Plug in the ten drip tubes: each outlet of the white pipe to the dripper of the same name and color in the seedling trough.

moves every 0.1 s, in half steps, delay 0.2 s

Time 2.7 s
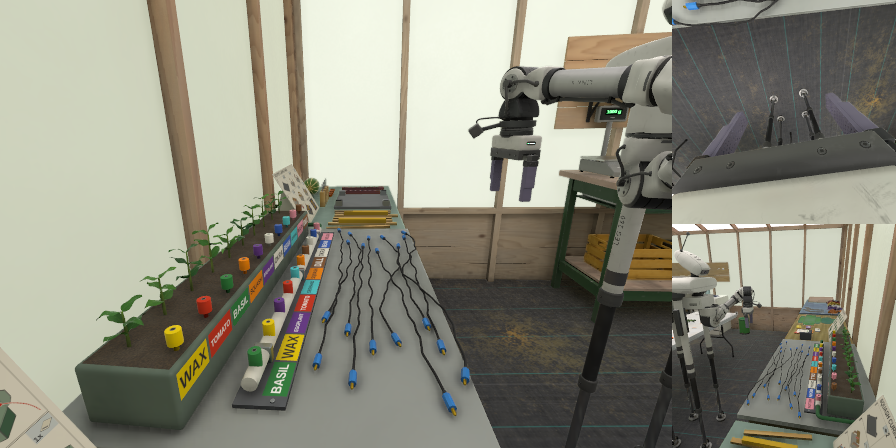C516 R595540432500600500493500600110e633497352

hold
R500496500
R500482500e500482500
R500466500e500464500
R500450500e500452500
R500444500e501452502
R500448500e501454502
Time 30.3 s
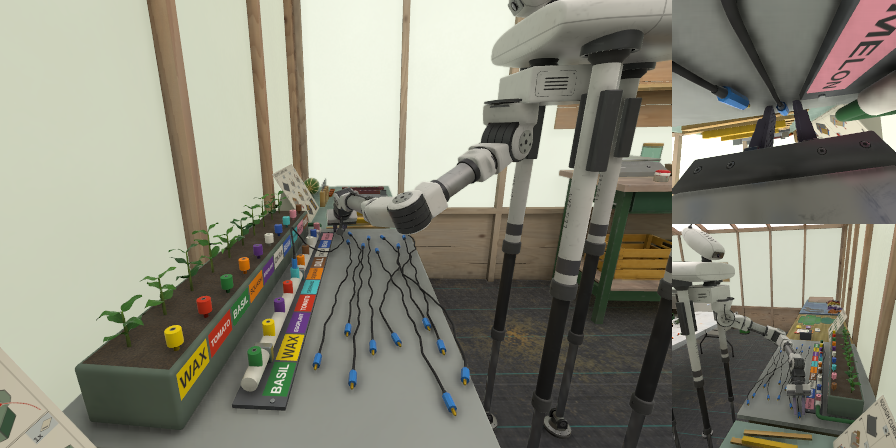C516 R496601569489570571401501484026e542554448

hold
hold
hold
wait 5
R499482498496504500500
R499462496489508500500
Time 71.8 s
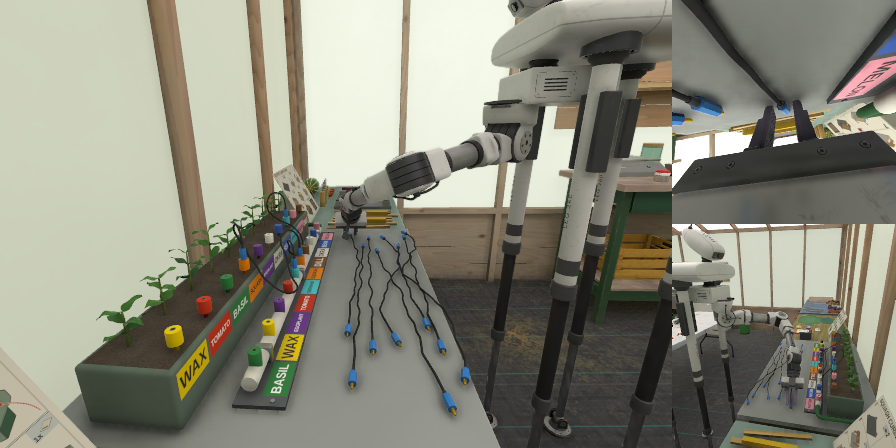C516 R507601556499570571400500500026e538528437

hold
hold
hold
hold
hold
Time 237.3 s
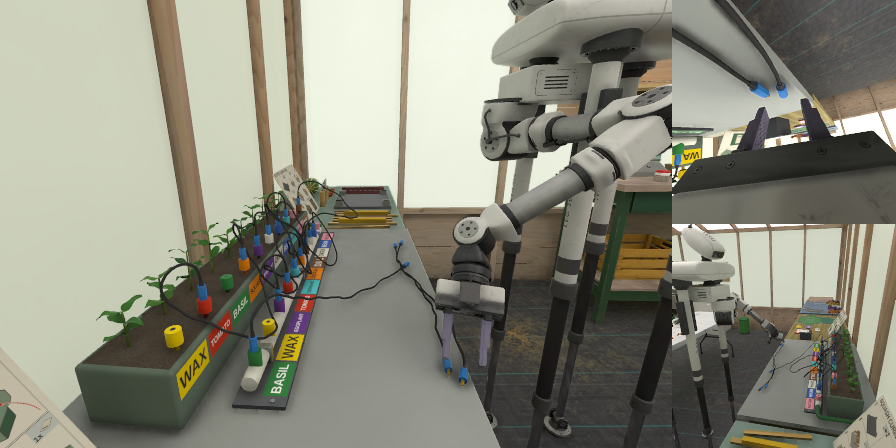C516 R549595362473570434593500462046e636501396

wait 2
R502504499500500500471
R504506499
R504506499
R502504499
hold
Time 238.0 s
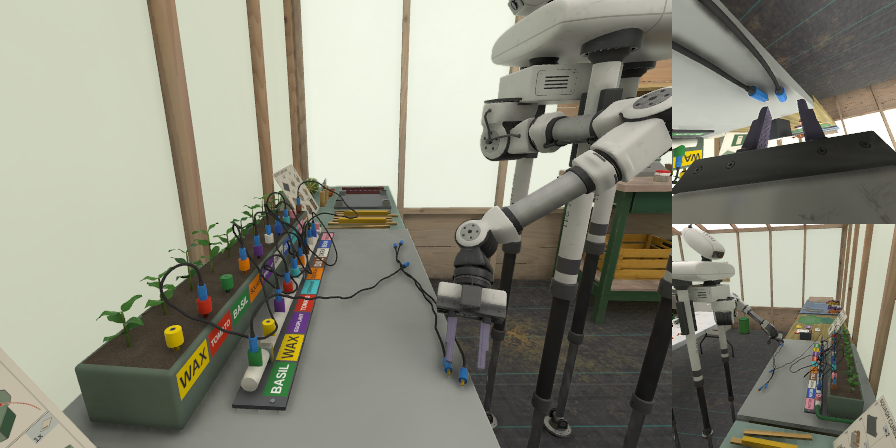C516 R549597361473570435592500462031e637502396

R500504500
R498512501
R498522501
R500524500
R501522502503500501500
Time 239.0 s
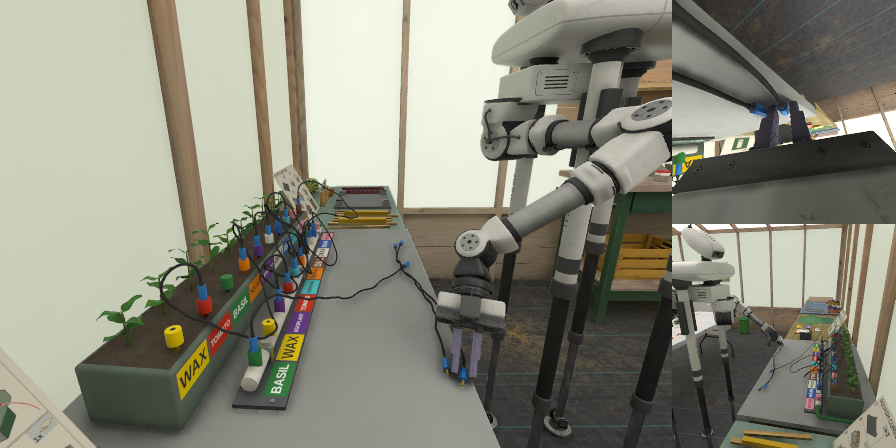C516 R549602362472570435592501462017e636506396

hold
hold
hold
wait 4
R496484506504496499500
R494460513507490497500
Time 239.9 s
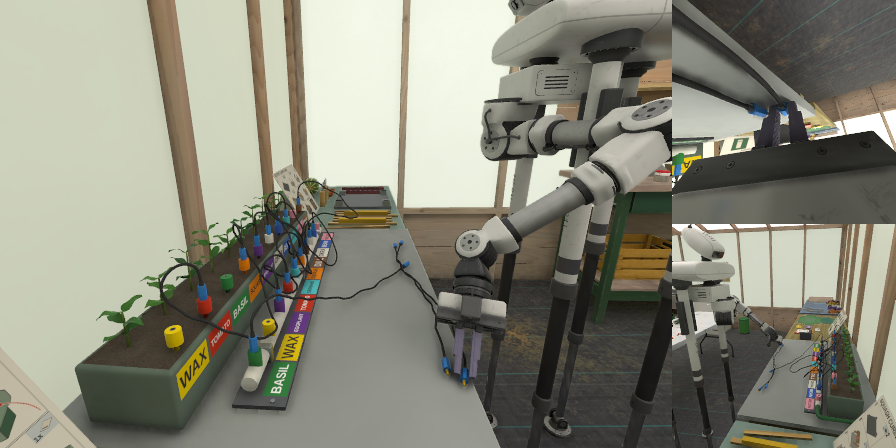C516 R550602361473570434592500462013e637506396

R491436527511478496500
R490428547515470494500
R484430566519466495500
R481438575519466495500
R478444583520464497500e447468501
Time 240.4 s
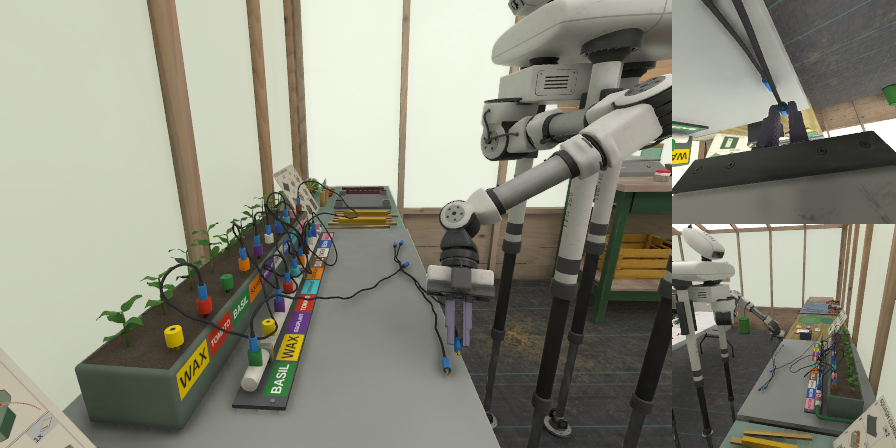C516 R547587371487578439598501480013e630495396

R477450588521464499500e447476501
R476456590521464499500e451484499
R476460590521464499500e448494498
R475464593520464501500e448502498
R473468593520464503500e451502499
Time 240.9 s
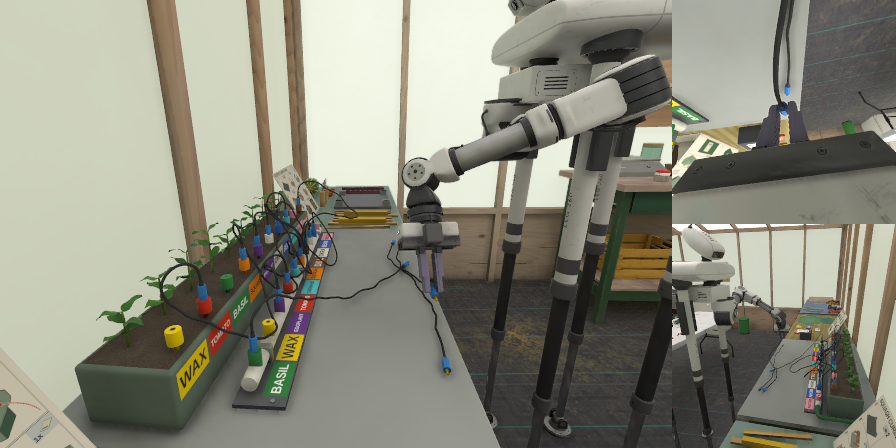C516 R541575393505588453599501512013e617490396

R474472595521466505500e453506500
R474472595521466505500e456506502
R472476596520464508500e456508502
R472478596518464508500e455506504
R472478596519466510500
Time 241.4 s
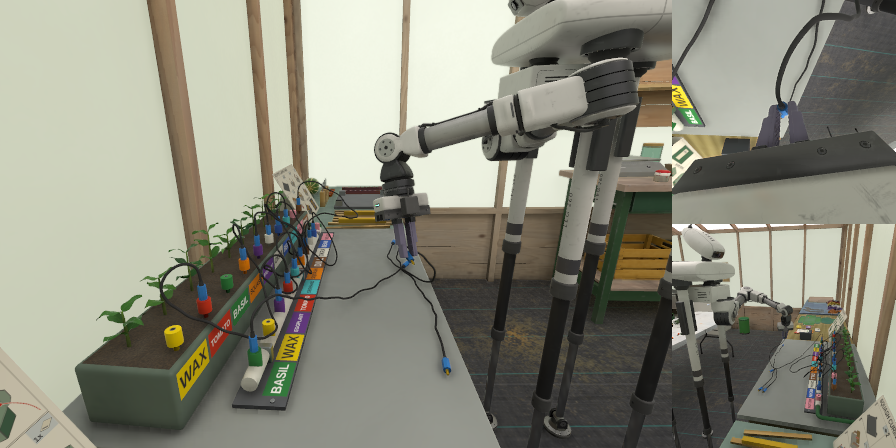C516 R534568415512595471592500539013e607491396

R472480596519466510500
R470482597518464513500
R468484597516464513500e458506507
R468484597516466513500e459500509
R470484597514466516500e459502511
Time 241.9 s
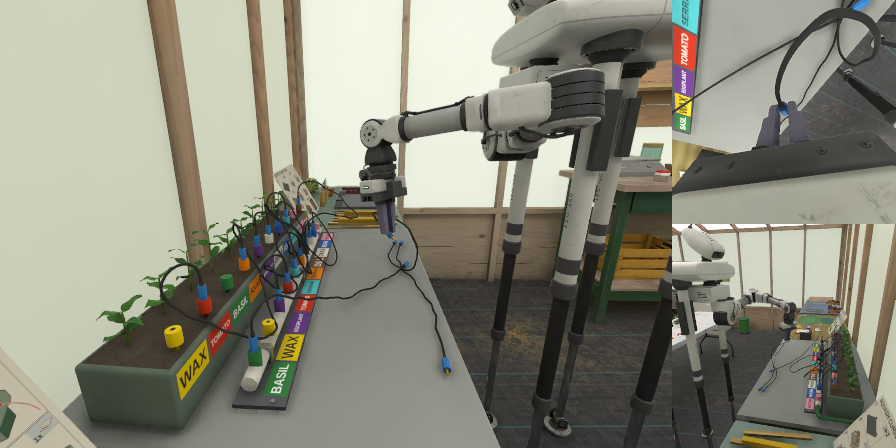C516 R527562440509599489576500566013e596493397

R471488598514466516500e459502511
R468490597513464517500e454500515
R466490598513464519500e448498521
R466492598511466519500e445496525
R466492598510466520500e442490528
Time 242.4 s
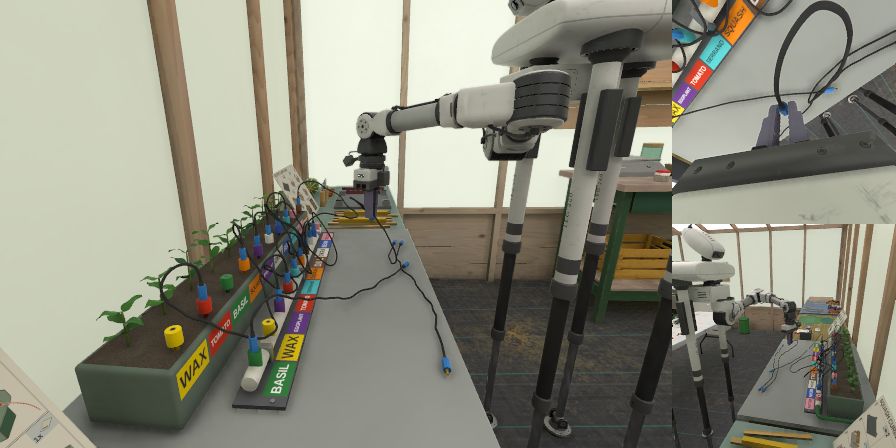C516 R518559465497600502552500586013e585493400

R465494596508466521500e435488537
R466494598508464521500e431486543
R464496597508464521500e426484553
R464500597506464521500e421482564
R463502595504466522500e419484575
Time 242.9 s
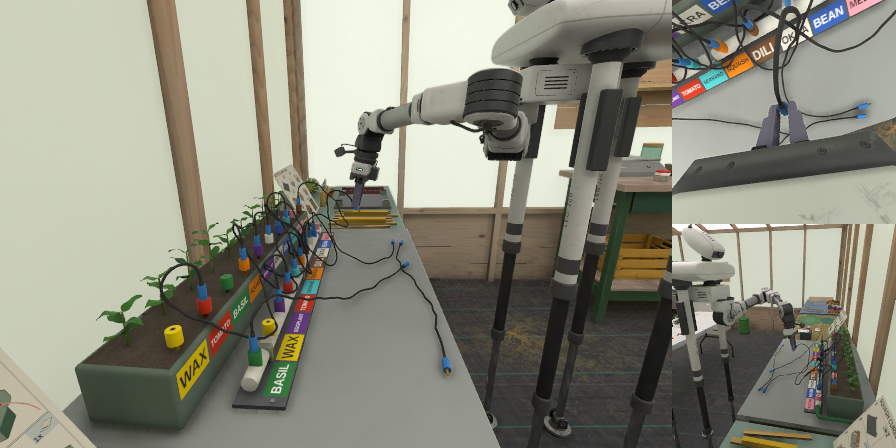C516 R509557491478597505523500597013e569491409

R461502596502466523500e417486586
R461504596501464521500e417490597
R461508596499464522500e418494607
R460510592499466522500e426500615
R457514591498466522500e433504623
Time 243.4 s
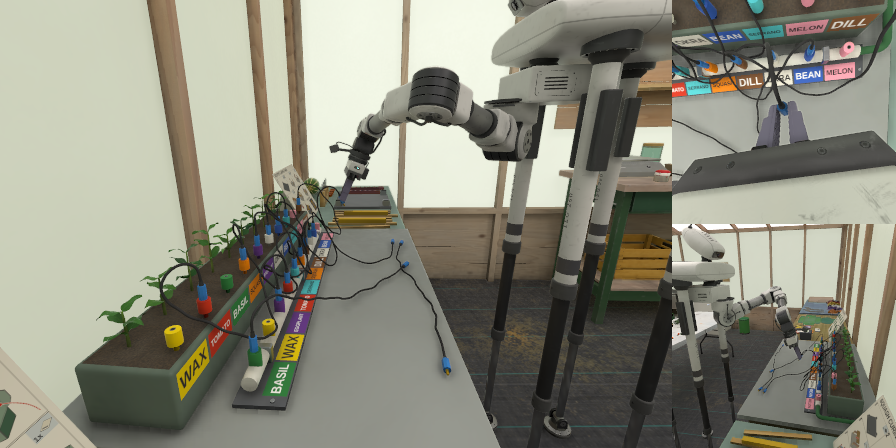C516 R499558515460592497492500600013e547487429

R454518590495466521500e439514629
R454526588495466521500e448522637
R452532584492466520500
R450542576492466520500
R449552564490466519500
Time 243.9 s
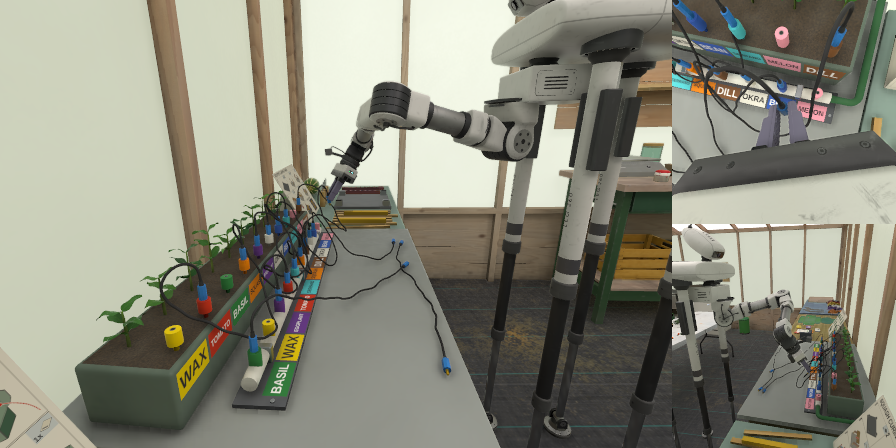C516 R486564540447582477460499591013e528491469

R453558541491470516500
R464554518492476514500e496546574
R477542500495484510500e499530543
R488526496498490505500
R496512495499496503500
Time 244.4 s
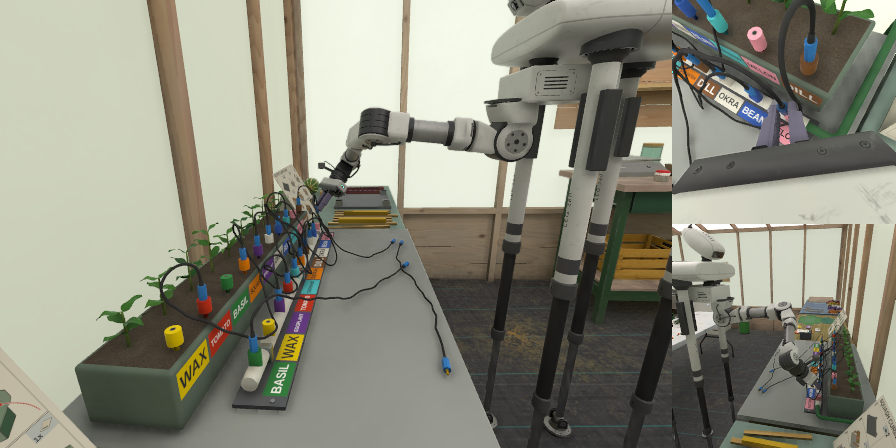C516 R476576550445573459439499580013e525502491

hold
hold
hold
hold
R503512501498500501500
R505522502496500501500
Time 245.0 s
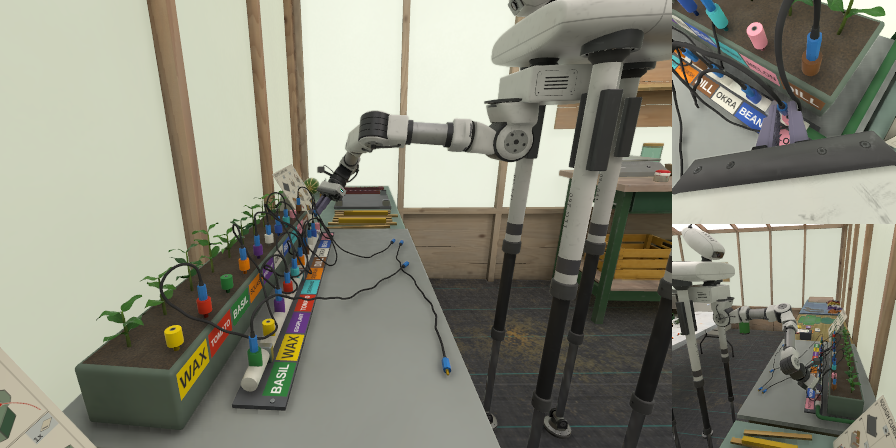C516 R475578549445572457437499578013e525504493

R503522503
R501516502
R500514500
R502512499
R502512499
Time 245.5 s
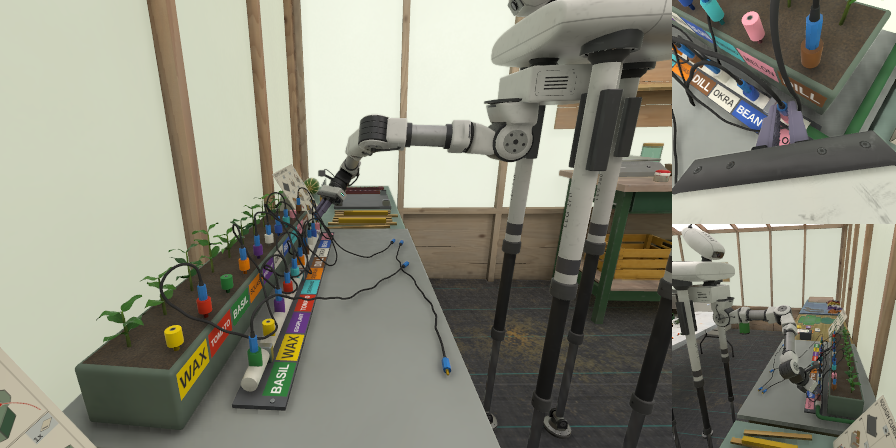C516 R476582550445571456437500578013e525507495

R502518499501500497500
R502524499502500495500
R501528497e500506500
R501532497502500493500e500508500
R501536497504500492500
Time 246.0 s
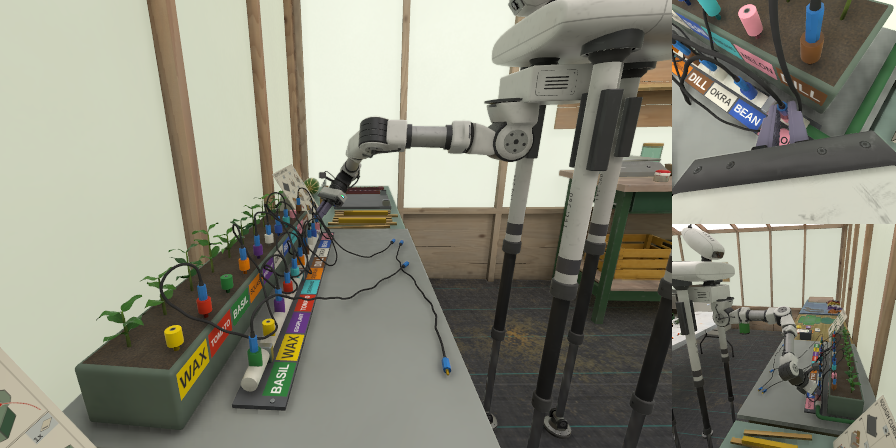C516 R476584550444570456437499578013e525508495

R501538497
R501540497503502490500
hold
R503534497504500492500
hold
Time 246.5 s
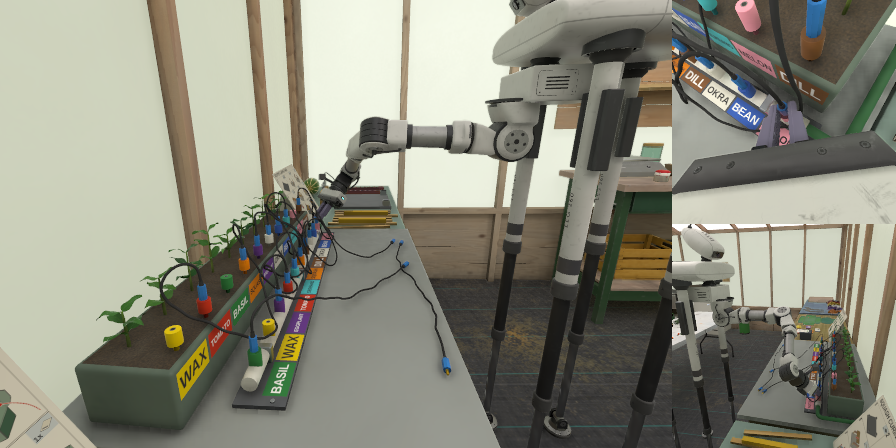C516 R476585550444571457437499578013e525509495

hold
R502524499502500493500
R502514499500500496500
R500506500499500498500
R500498500497500499500
R500496500
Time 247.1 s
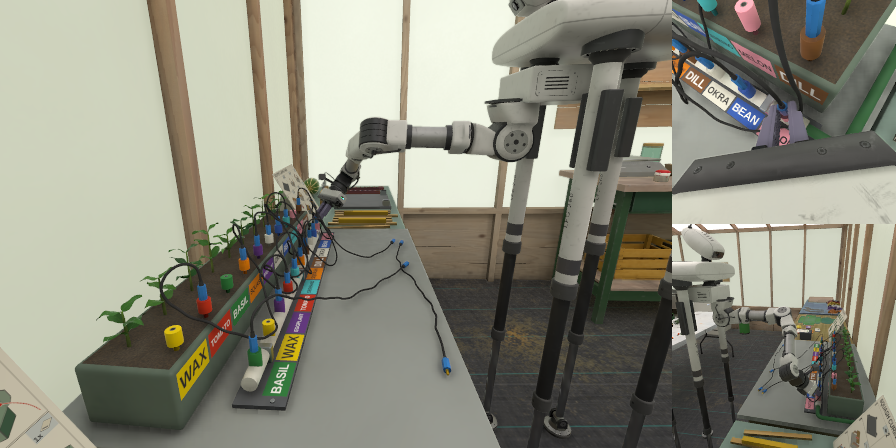C516 R476585550444571456437499578013e525509495

hold
hold
R500498500500500500513
R500500500
hold
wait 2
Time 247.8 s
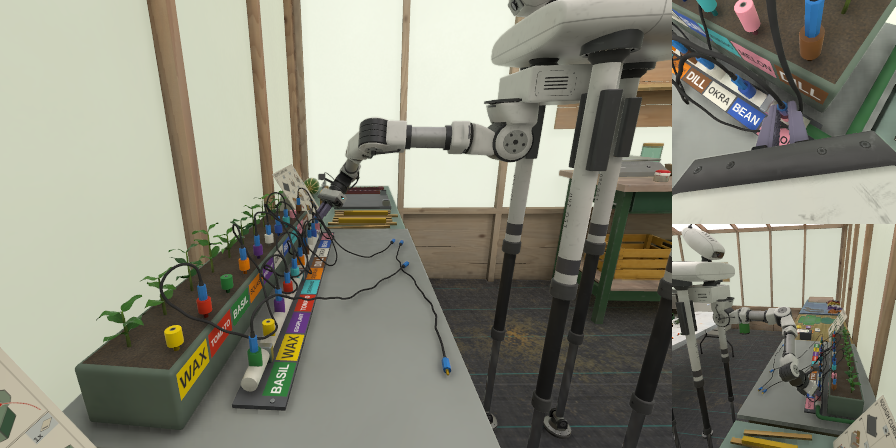C516 R476585550445571456437500578015e525509495

hold
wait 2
R511484507500500500504
R525462514501500497500e503472501
R534436517509496490500e502460489
R540420515516492481500e501458474
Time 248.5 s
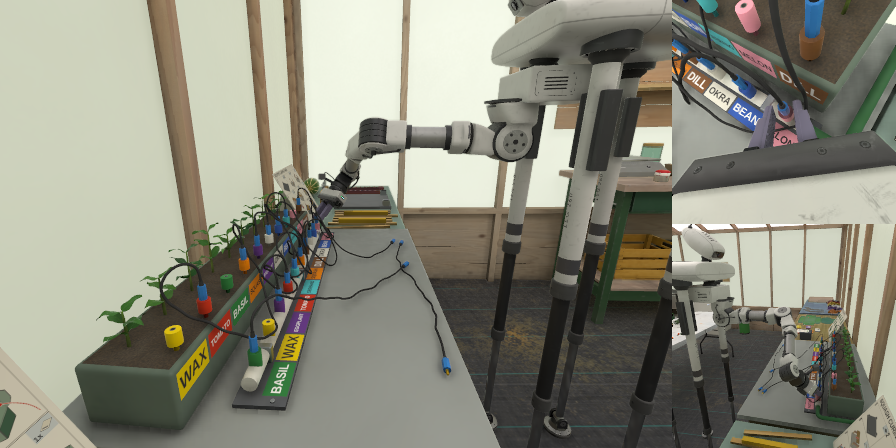C516 R476584550445571456437500578026e525508495

R541410508523488475500e502456459
R543410501524488472500e502460454
R547412493524488472500e503466445
R555416488526488471500e505472438
R565424480526486471500e506478431
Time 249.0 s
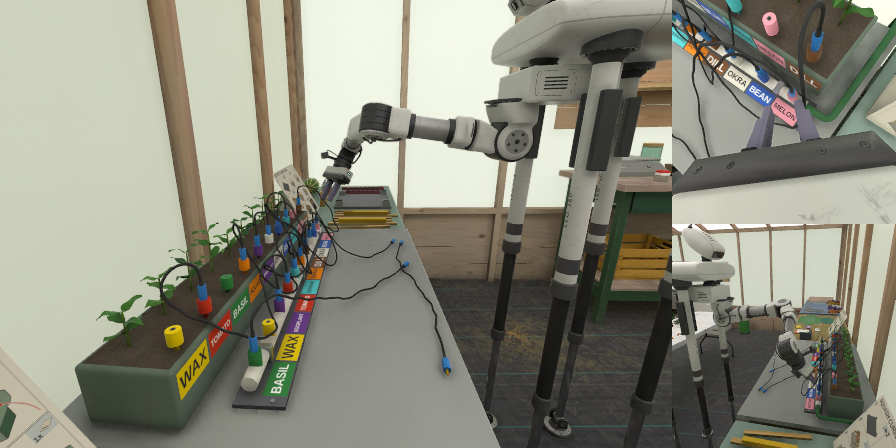C516 R488562553462586466432499573030e526496485

R573436473528486472500e508488424
R582454467528488472500e509500416
R589472463528488472500e511514410
R594492461529488474500e514530407
R595508458529488474500e518544406
